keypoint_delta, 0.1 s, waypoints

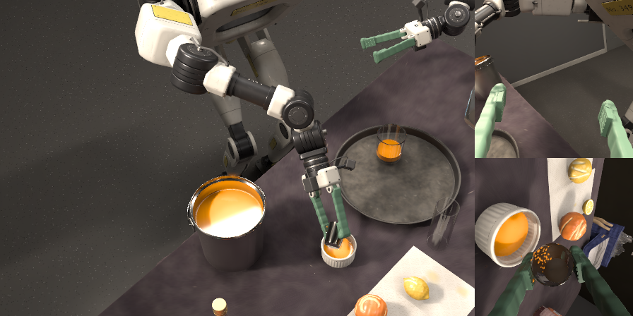R 147 1476 932, 24 56 -79, 53 -76 -38, 42. L 290 1381 1484, -96 19 -22, -12 43 89, 124. Camera 1585, -5 78 63, 100 7 0

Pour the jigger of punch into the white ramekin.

R498495509503505508490516504 L500500500
